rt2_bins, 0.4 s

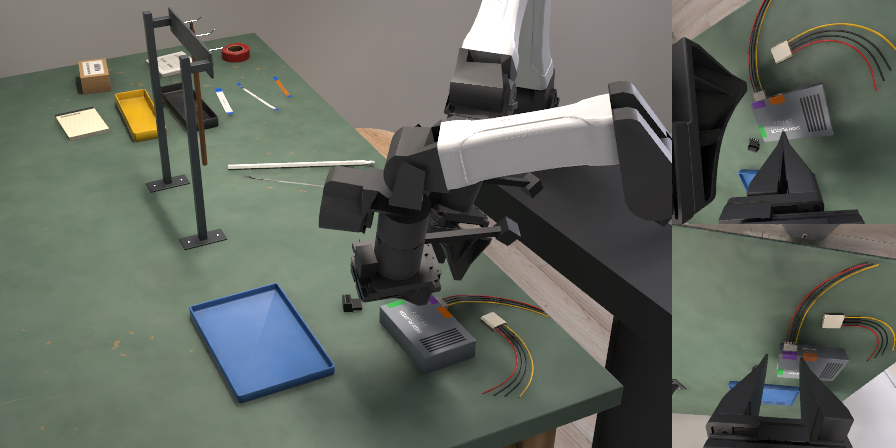R 328 -105 66, 38 -1 -93, 3 100 0, 42. L 408 -49 73, -8 -30 -95, 23 92 -31, 0. Camera 977 810 840, -39 -75 -54, -88 47 -2

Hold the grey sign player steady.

0 130 129 120 127 125 127 112 130 126 122 125 128 125 255
